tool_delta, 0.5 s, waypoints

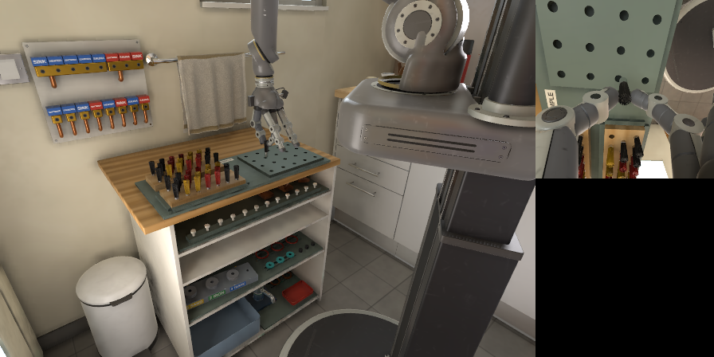R -2 366 1020, 4 100 -4, 65 -5 -76, 12, tips 0 -19 176, 30 113 167, 0 16 178, -30 112 167. Base. Camera 485, 0 45 89, 100 -1 0

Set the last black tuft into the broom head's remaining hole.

R380485501500499506488t500503499i500504497m500495498r500500500 B500500500
